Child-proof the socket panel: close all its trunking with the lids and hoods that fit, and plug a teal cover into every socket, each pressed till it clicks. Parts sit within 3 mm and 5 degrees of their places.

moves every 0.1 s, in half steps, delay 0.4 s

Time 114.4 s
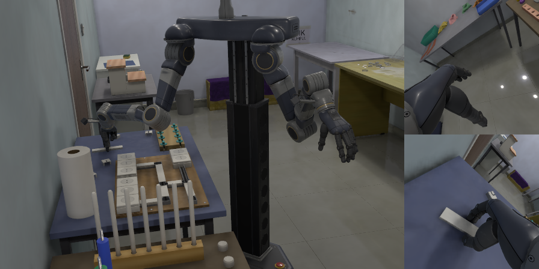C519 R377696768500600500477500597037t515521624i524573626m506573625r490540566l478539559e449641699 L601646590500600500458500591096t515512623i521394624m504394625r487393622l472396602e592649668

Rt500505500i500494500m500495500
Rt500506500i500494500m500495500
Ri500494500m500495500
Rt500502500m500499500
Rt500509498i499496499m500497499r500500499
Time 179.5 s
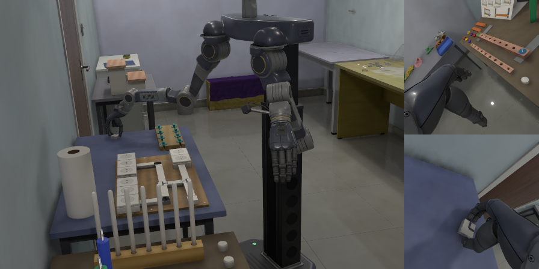C519 R379693811498600501409498541044t515517624i524576625m507576625r490540566l479539560e479641779 L552645561500600500508500600096t515512623i521394624m504394625r487393622l472396602e583649633

hold
R503496501
hold
hold
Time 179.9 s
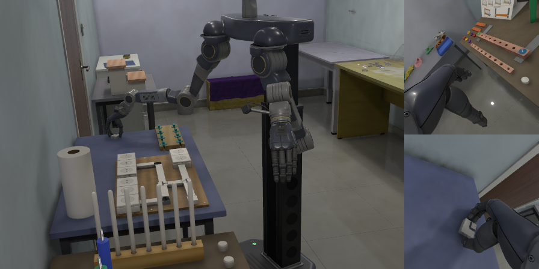C519 R379694811498600501409497541044t515517624i524576625m507576625r490540566l479539560e479641779 L552645561500600500508500600096t515512623i521394624m504394625r487393622l472396602e583649633

hold
Rt500504500i500495500m500496500
Rm500495500
Rt500504500i500495500m500495500
Rt499504500i500495500m500495500
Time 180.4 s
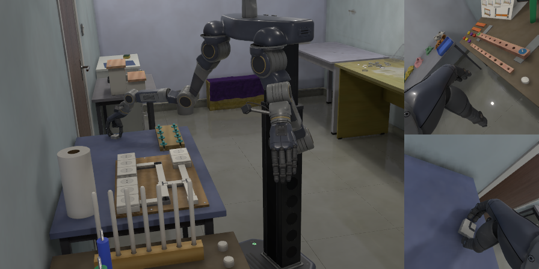C519 R379694811498600501409497541044t515517624i524576625m507576625r490540566l479539560e479641779 L552645561500600500508500600096t515512623i521394624m504394625r487393622l472396602e583649633

Rt499504500
Rt500501500i499499500m500499500
Rt501505499i499498499m500498499r500500498l500500499
Rt501506499r500500497l500500497
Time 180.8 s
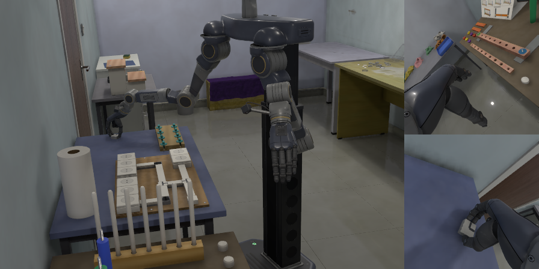C519 R379694811498600501409497541035t516521624i524571626m507571625r490540566l479539560e479641779 L552645561500600500508500600096t515512623i521394624m504394625r487393622l472396602e583649633

Rt501508499i500496499m500496499
Rr500500497l501500497
Rr500500497l501501498
Rl501501498
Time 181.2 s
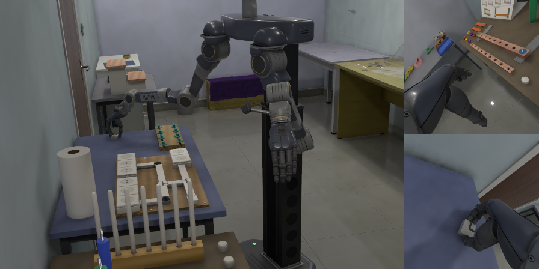C519 R379694811498600501409497541033t515522624i524570625m507570625r490540565l479539559e479641779 L552645561500600500508500600096t515512623i521394624m504394625r487393622l472396602e583649633

Rr500500497l500500498
R502496499
R502478499r500501498l500501498
R504456498
R509436487500498500500
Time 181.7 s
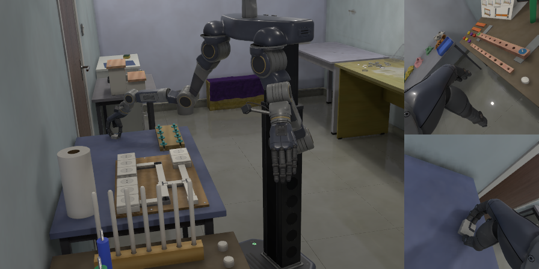C519 R379694811498600501409497541032t515522625i524569625m507569625r490540561l479540555e479641779 L552645561500600500508500600096t515512623i521394624m504394625r487393622l472396602e583649633

R515426466
R527442439500494500500e524518489
R538466416499492498500
R542486405499492498500m499496499r500501499
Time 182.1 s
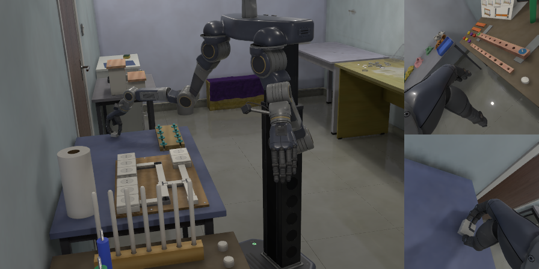C519 R379687811497600501409497541032t515522625i524569625m507569625r490541559l478541553e480642779 L552645561500600500508500600096t515512623i521394624m504394625r487393622l472396602e583649633

R542496401499492498500
R545500402499490498500
R546500404500490500500
R543500403500492500500
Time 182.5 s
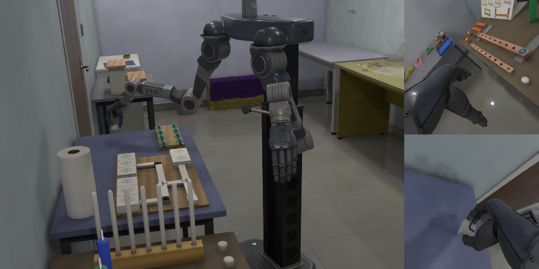C519 R385677796497600501407497537032t515522625i524569625m507569625r490541559l479541553e487647774 L552645561500600500508500600096t515512623i521394624m504394625r487393622l472396602e583649633

R541500404499492498500
R544500405499490498500
R544500405499490498500e530510479
R541500404499492498500e525508484
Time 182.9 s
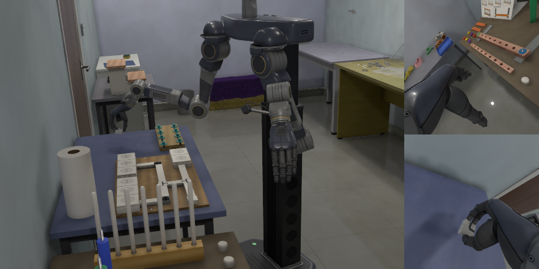C519 R393677777498600501405497532032t515522625i524569625m506569625r490542558l479541553e493651767 L552645561500600500508500600096t515512623i521394624m504394625r487393622l472396602e583649633

R542500405499492498500e521506484
R544500405500492500500e519504484
R544500405500492500500
R542500405497490499500
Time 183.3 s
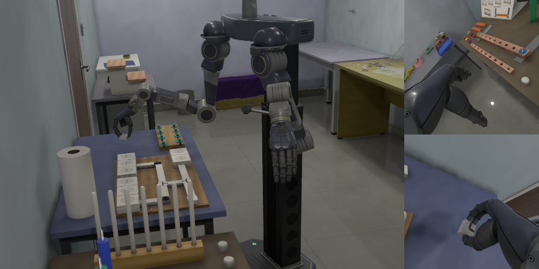C519 R403677753498600501403498525032t515522625i524569625m506569625r490542558l479541553e502655759 L552646561500600500508500600096t515512623i521394624m504394625r487393622l472396602e583649633

R542500405497490499500
R542500405499492498500
R542500405499492498500
R542500405500490500500
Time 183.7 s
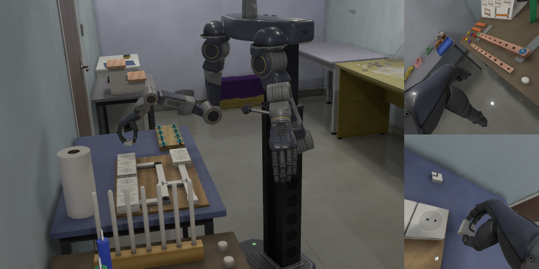C519 R412677731498600501402498519032t515522625i524569625m506569625r490542558l479541553e505656756 L552646561500600500508500600096t515512623i521394624m504394625r487393622l472396602e583649633

R542500405500490500500
R542498405499492498500
R542498405499492498500e444488484
R542500405500492500500e442484476
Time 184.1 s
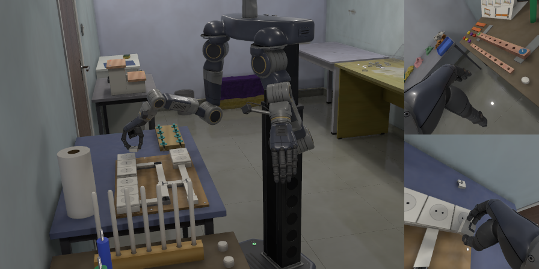C519 R421677710499600500401499512032t515522625i524569625m506569625r490542558l479541553e502655755 L552646560500600500508500600096t515512623i521394624m504394625r487393622l472396602e583649633

R542500405500492500500e446482465
R544498405497490499500e450480455
R542498405497490499500
R542498405499492498500
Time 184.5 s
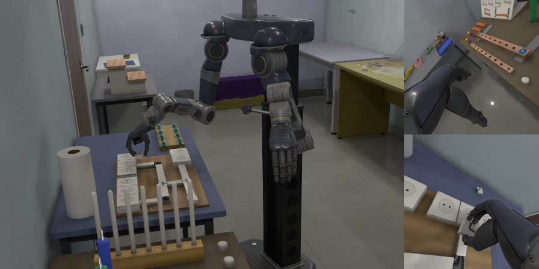C519 R429677691499600501400499506032t515522625i524569625m506569625r490542558l479541553e494654753 L552646560500600500508500600096t515512623i521394624m504394625r487393622l472396602e583649633

R543498407499492498500
R542498405500490500500
R542498405500490500500t499507499
R543498407497492499500
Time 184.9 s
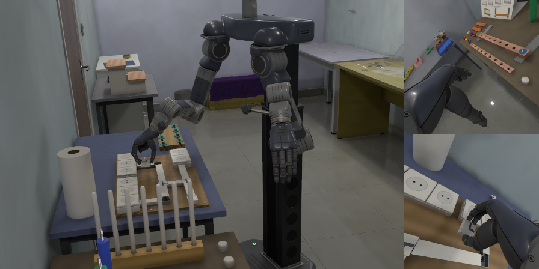C519 R439677667499600500400499499032t515522625i524569625m506569625r490542558l479541553e481648739 L552646560500600500508500600096t515512623i521394624m504394625r487393622l472396602e583649633

R543498407497492499500e495460423
R542498405498492501500
R541500408498490501500
R540510415499492498500
